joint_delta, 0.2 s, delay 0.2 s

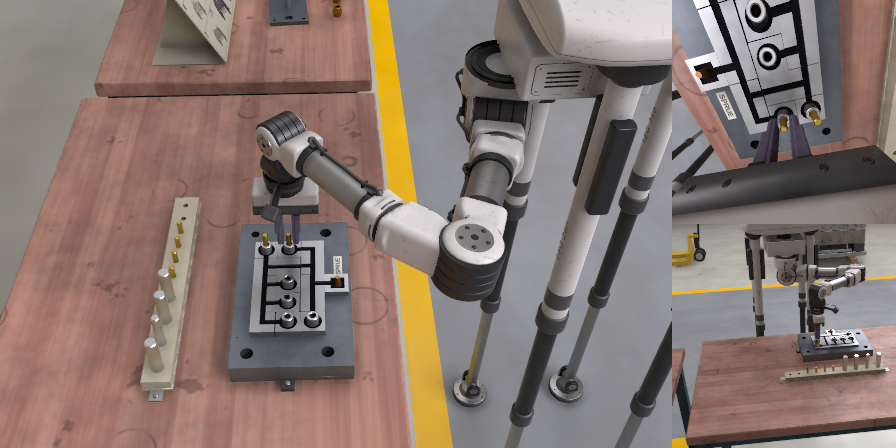R joints -76 91 84 128 -95 -94 41, 608 80 936, 0 0 -100, 100 -5 0, 16. Torso joints 641. Base. Camera 582 1038 1895, -4 -71 -70, -100 7 -1

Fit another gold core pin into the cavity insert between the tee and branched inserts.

R583531469410464482502506
